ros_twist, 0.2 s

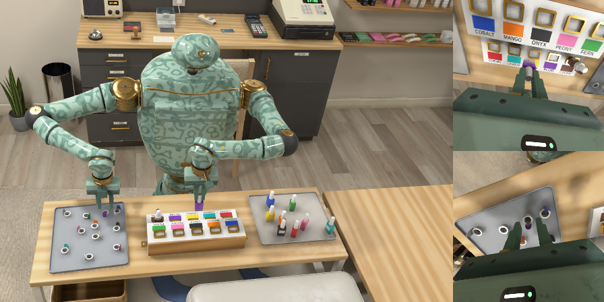R 361 -304 52, 0 0 -100, 5 100 0, 30. L 425 26 139, 0 1 -100, -4 -100 -1, 14. Base. Camera 1553 -163 1268, -76 18 -62, 15 98 9

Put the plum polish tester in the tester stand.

right_twist: {linear: {x: -0.003, y: -0.003, z: -0.001}, angular: {x: 0.00, y: 0.00, z: 0.00}}
right_gripper: {position: 0.030}
left_twist: {linear: {x: 0.022, y: -0.220, z: -0.054}, angular: {x: 0.01, y: 0.00, z: 0.16}}
left_gripper: {position: 0.000}
cmd_vel: {linear: {x: 0.000, y: 0.000}, angular: {z: 0.00}}
